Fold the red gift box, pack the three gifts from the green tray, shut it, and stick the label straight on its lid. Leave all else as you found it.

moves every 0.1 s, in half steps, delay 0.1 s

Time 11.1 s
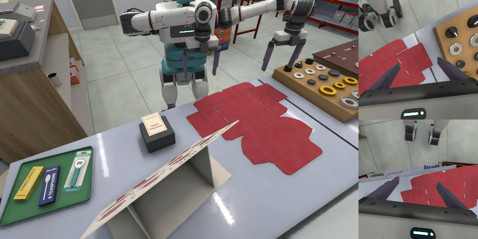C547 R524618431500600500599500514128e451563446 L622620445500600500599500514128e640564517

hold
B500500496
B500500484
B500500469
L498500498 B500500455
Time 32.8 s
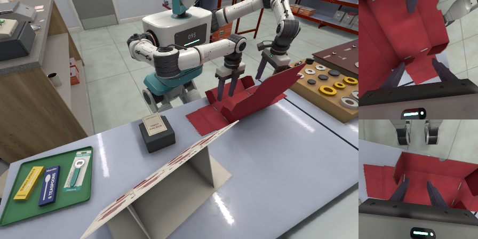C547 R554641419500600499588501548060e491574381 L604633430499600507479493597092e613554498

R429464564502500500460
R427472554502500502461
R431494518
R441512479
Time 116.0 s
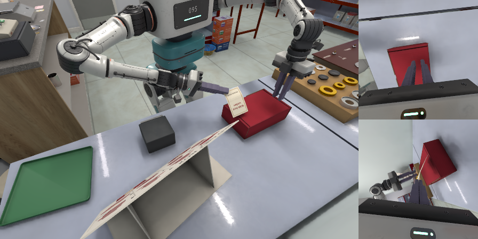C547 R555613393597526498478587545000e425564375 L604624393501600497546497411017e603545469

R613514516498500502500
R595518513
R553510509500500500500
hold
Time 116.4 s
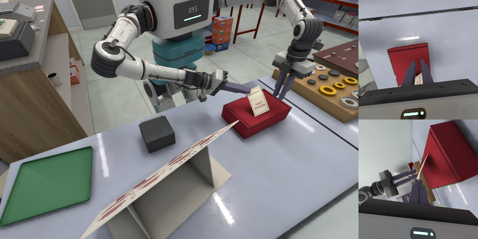C547 R575616396596527498477587544000e449564370 L604624393501600497546497411017e603545469

hold
R498500498
hold
hold
R498500498
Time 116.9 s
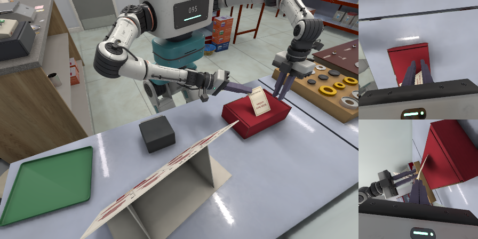C547 R575616396596526498477587544000e449564370 L604624393501600497546497411017e603545469

hold
hold
R498518504
R496534508 L496500498
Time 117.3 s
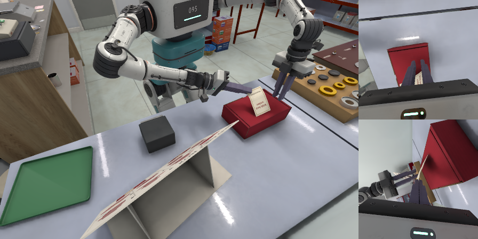C547 R575616396596526498477587544000e449564370 L604624393501600497546497411017e603545469

R496540508 L469504486
R496540508 L440506471
R494540508 L430508466
R494536508 L432512468
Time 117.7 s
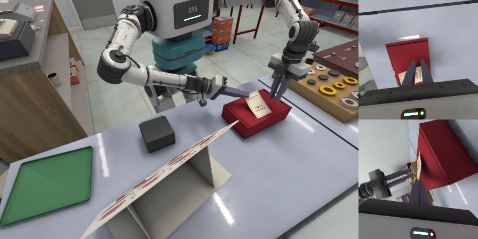C547 R574624398596526498477587544000e450570370 L598624390501600497546497411017e600546466

R498522506 L449532475e466514470
L467548484
L483536491
R500500500500498500500
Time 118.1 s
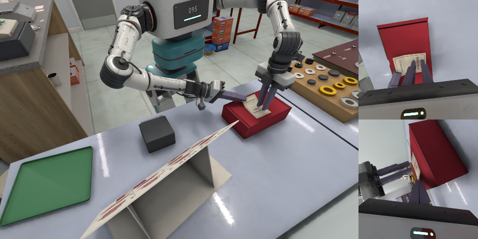C547 R573630399596526498477587544000e450574371 L586631384501600497546497411017e592549459

hold
hold
R500500498500494500500
R500500498500490500500
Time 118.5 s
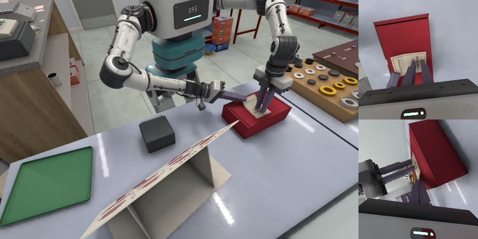C547 R573630399596526499477587544000e450574371 L585633384501600497546497411017e592550459

R498500498500492500500
R498500498
hold
hold
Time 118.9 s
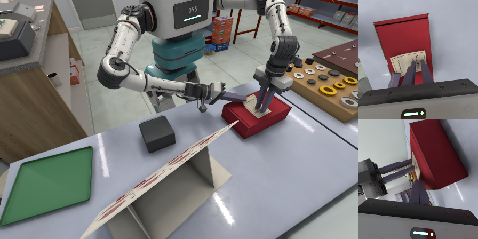C547 R573630398596526504475587542000e447575371 L585632384501600497546497411017e592550459

hold
hold
R500500502
hold
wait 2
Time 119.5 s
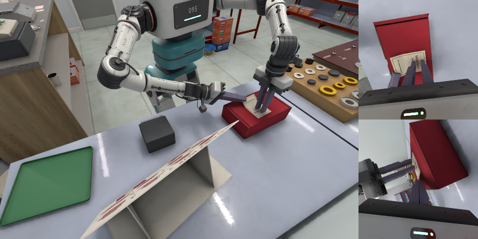C547 R573630398596526504475587543000e448575371 L585632384501600497546497411017e592550459

L500512500
R500500500500500500513 L500524500
L500518500
R502498502
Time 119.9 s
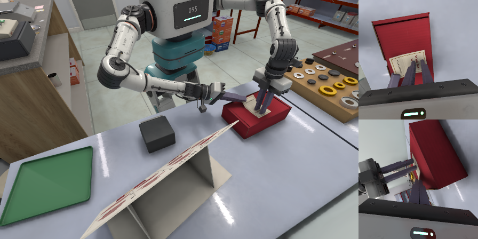C547 R573630398596526503475587543006e448575371 L585635384501600497546497411018e592552459

hold
hold
hold
R500498498
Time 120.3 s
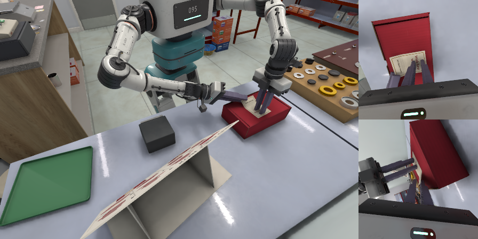C547 R573630399596526504475587543013e448575371 L585635384501600497546497411018e592552459

R500494498
R496492498
R472488498
R444484497
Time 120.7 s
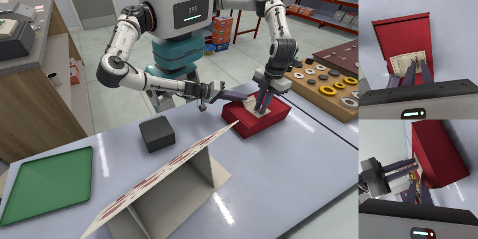C547 R572628399596526504475587542013e447574371 L585635384501600497546497411018e592552459

R432480496
R432478494 L500506498
R435474490 L500494500
R437470487500500500540 L496482508
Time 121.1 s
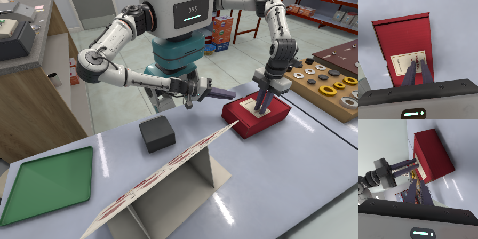C547 R557623397596526503475587543013e431570373 L585635384501600497546497411018e592552459

R437468487500500500540 L486480529
R441472487500500500540 L475490549e532464532
R465484492500500500540 L471502556
R490496497500498500532 L475510549
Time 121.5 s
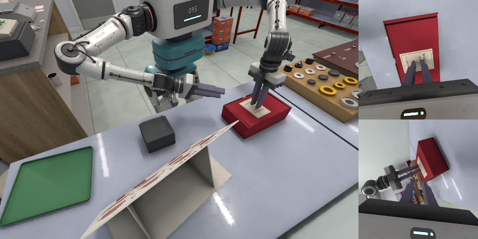C547 R543617394596527503475587542049e411567382 L580632393502600496546496411017e598545465

L486520531
R502500500 L495522510
L498516500
L500502500
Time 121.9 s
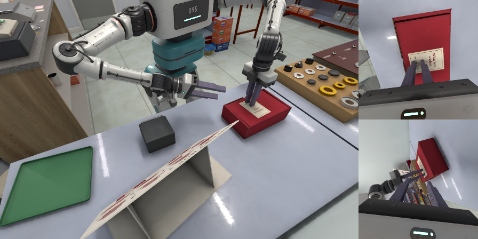C547 R543617394596527504474587542060e411567382 L579635397502600497546496411018e600545467

L506474502
L514442507e507466518
L533440522e520464533
L554458537500500500540e533474544
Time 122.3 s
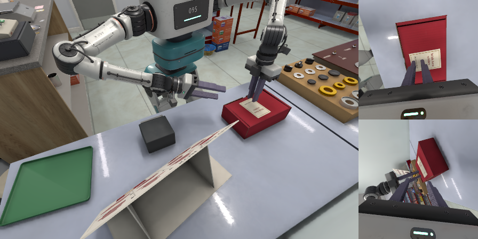C547 R544617394596527504474587542060e411567382 L581627398502600496546496411017e601542469

L566468540500500500540e535480550
L566470542502500500540
L564472542502500500540
L562474539500500500526
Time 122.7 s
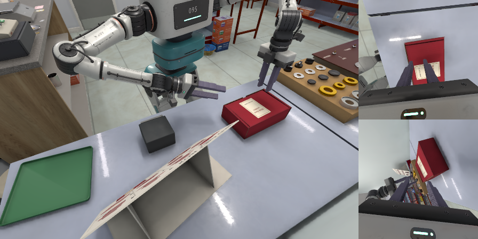C547 R544617394596527504474587542060e411567382 L595620407501600497546497411045e608537480

L540486526
L512496507
hold
hold
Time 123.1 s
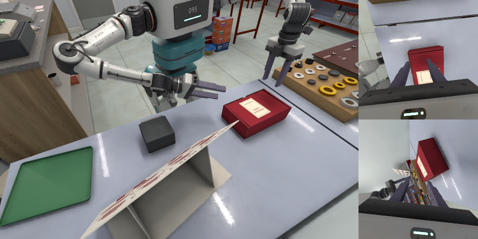C547 R543617394596527504474587542060e411567382 L602617412501600497546496411057e613536487

hold
hold
hold
hold
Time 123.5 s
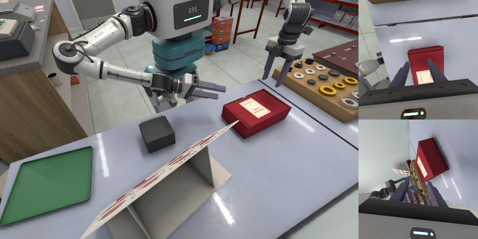C547 R544617394596527504474587542060e411567382 L602617412501600497546496411060e613536487

hold
hold
hold
hold
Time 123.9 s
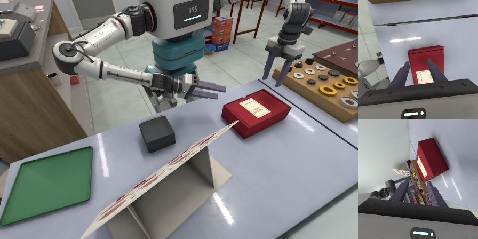C547 R544617394596527504474587542060e411567382 L602617412502600497546496411060e613536487

hold
hold
hold
hold
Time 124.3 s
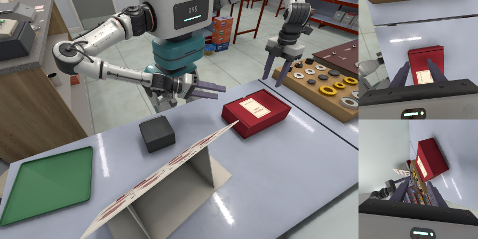C547 R544617394596527504474587542060e411567382 L602617412502600497546496411060e612536487

done
